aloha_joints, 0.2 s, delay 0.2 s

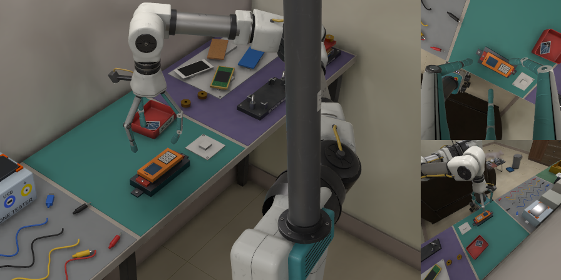R joints 116 58 -100 94 -80 95 -49, 551 -288 151, 0 0 -100, -11 -99 0, 100, tips 0 -56 199, 49 28 199, -49 28 200. Torso joints 253. Camera -267 786 1248, 40 -66 -63, -85 -53 2
[2.028, 1.020, -1.750, 1.632, -1.398, 1.663, -0.858, 0.57, 0.000, -0.056, 0.199, 0.049, 0.028, 0.199, -0.049, 0.028, 0.200, 0.253]

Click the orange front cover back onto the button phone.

done
